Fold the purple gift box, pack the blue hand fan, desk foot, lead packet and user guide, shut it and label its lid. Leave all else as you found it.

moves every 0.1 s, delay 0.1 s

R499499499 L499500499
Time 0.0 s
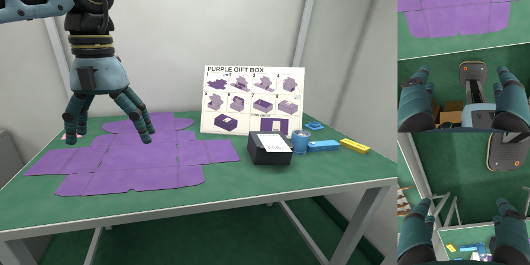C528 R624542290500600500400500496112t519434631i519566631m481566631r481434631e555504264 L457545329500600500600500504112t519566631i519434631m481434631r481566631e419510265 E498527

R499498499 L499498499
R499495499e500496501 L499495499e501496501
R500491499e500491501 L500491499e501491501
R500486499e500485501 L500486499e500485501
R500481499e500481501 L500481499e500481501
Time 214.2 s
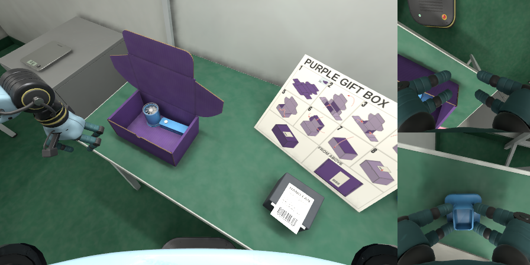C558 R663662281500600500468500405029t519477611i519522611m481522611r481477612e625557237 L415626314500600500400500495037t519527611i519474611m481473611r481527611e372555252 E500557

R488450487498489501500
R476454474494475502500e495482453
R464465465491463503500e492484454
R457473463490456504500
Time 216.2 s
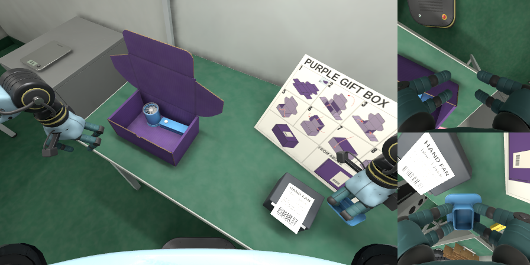C558 R587631274496596473590515541029t519477611i519522611m481522611r481477612e625549225 L415626314500600500400500495037t519527611i519474611m481473611r481527611e373555252 E500557

R438500535505454512500
R438500537506454512500
R437500539507454511500
R437501540507454510500e473521571
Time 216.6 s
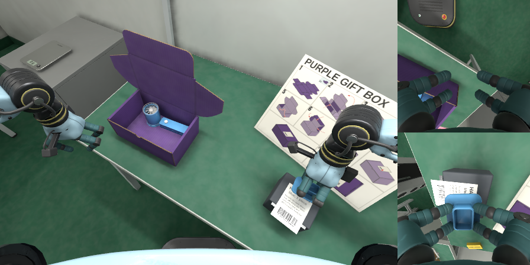C558 R567631286497597476554522581029t519477611i519522611m481522611r481477612e624558247 L415626314500600500400500495037t519527611i519474611m481473611r481527611e373555252 E500557

R436501541508454509500e467517569
R435500541508454508500e461513566
R434500540509454507500
R433499540509454506500
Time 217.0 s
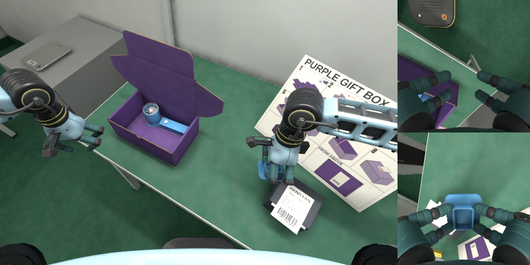C558 R548631298499598481509519598029t519477611i519522611m481522611r481477612e614564270 L415626314500600500400500495037t519527611i519474611m481473611r481527611e373555252 E500557

R433498539510454505500
R433497538510455504500
R438497534510459503500
R446496529509465502500
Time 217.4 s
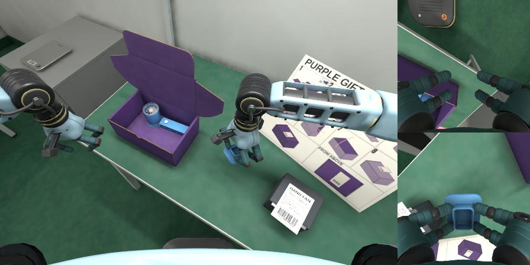C558 R523631313501600492451507587029t519477611i519522611m481522611r481477612e596567288 L415626314500600500400500495037t519527611i519474611m481473611r481527611e373555252 E500557

R461497520507474502500
R478498511
R492499504503494501500
hold
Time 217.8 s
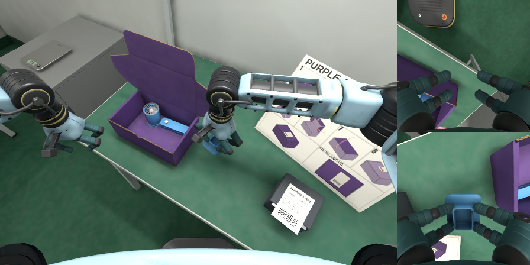C558 R511630320501600499429501570029t519477611i519522611m481522611r481477612e583567295 L415626314500600500400500495037t519527611i519474611m481473611r481527611e373555252 E500557

Rm500497498
hold
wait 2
R503499499
hold
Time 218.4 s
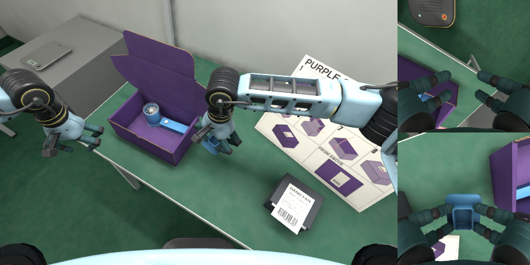C558 R510630320500600500428500570029t519477611i519522611m481522611r481477612e582567296 L415626314500600500400500495037t519527611i519474611m481473611r481527611e373555252 E500557

R503500499
R502500499
hold
hold
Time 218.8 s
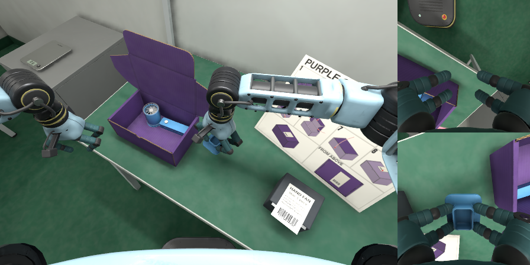C558 R511630320500600500428500570029t519477611i519522611m481522611r481477612e583567295 L415626314500600500400500495037t519527611i519474611m481473611r481527611e373555252 E500557

Rm500497499 B501501501
B505507510
B513517527
B522529545
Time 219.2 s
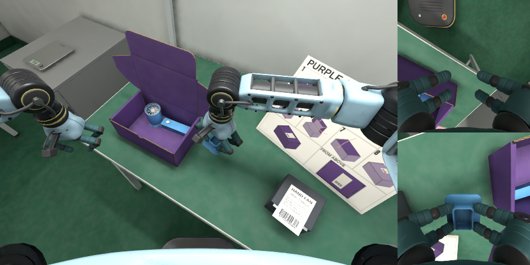C558 R510630320500600500428500570029t519477611i519522611m481522611r481477612e583567295 L414626314499600500400499495037t519527611i519474611m481473611r481527611e372555253 E500557

B528538558
B531543564
B529541562
B525534552
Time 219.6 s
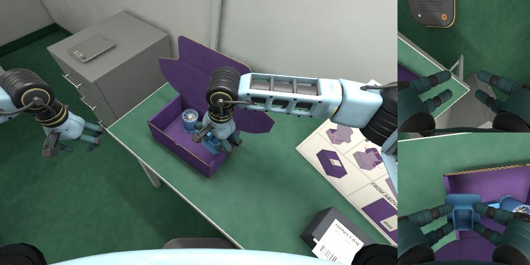C558 R511630320500600500428500570029t519477611i519522611m481522611r481477612e587567291 L415627314500600500400500495037t519527611i519474611m481473611r481527611e376555252 E500557

B517523535
B507510516
hold
hold
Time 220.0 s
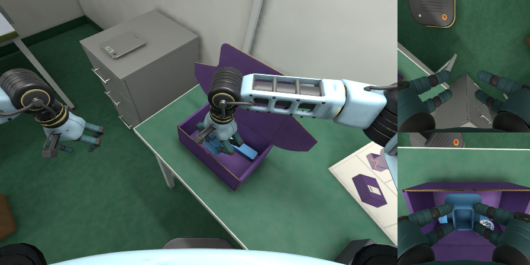C558 R512630319501600500428501570029t519477611i519522611m481522611r481477612e586567294 L416627313500600500400500495037t519527611i519474611m481473611r481527611e375555251 E500557

hold
hold
hold
hold
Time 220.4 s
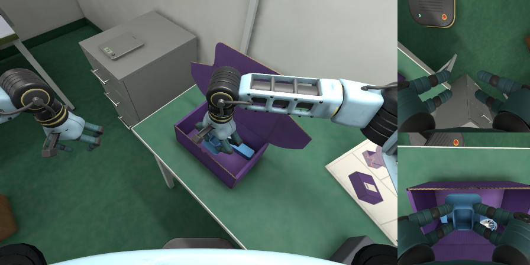C558 R511630320500600500428500570029t519477611i519522611m481522611r481477612e582567296 L414626314500600500400500495037t519527611i519474611m481473611r481527611e372555252 E500557

hold
hold
hold
hold
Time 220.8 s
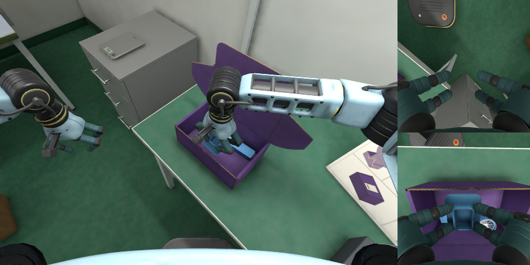C558 R511630320500600500428500570029t519477611i519522611m481522611r481477612e583567295 L415626314500600500400500495037t519527611i519474611m481473611r481527611e373555252 E500557

hold
R487500517
R475502534i500497498
R471516540r500502500
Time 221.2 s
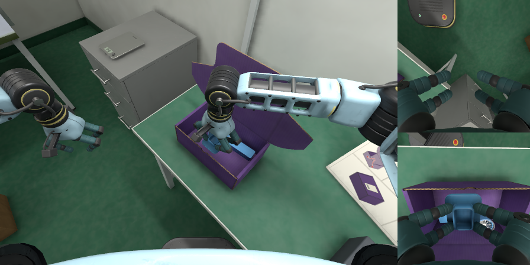C558 R509630323500600500428500570029t519477611i519522611m481522611r481477612e582567296 L415626314500600500400500495037t519527611i519474611m481473611r481527611e373555252 E500557

R476533532
R486552518r500503499
R495561507
R500560501
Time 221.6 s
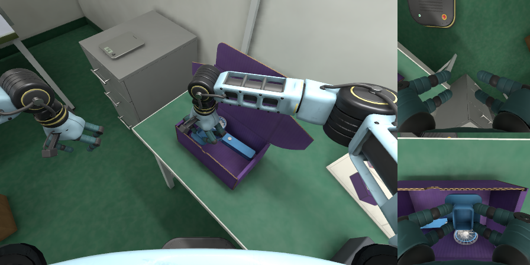C558 R501642333501600499428501570029t519477611i519521611m481522611r481477612e569571298 L415626314500600500400500495037t519527611i519474611m481473611r481527611e373555251 E500557

R502554498i500497499
R501542499
R501532498
R501518499
